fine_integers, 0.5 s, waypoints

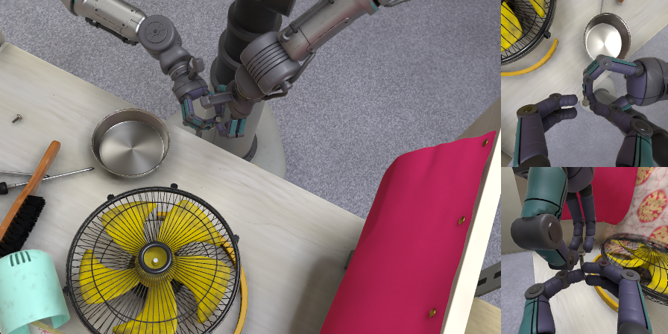R 351 32 174, 59 79 -18, 81 -55 22, 0, tips 0 -6 84, 8 4 85, -8 5 85. L 345 38 189, 7 -29 -95, -76 -63 14, 14, tips 0 14 85, 8 -12 85, -8 -12 84. Camera 778 126 913, -46 -2 -89, -33 93 15
35120,3205,17411,-17772,-11647,-16592,0,0,-649,8415,760,395,8494,-760,535,8519,34528,3798,18882,26274,-12079,2706,1429,0,1371,8463,760,-1203,8497,-760,-1175,8448

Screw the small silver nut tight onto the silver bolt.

35131,3230,17416,-17773,-11647,-16591,0,0,558,7505,760,-407,7998,-760,-759,7337,34332,3464,18999,28429,1097,895,1343,0,1270,8363,760,-1213,8491,-760,-1166,8439
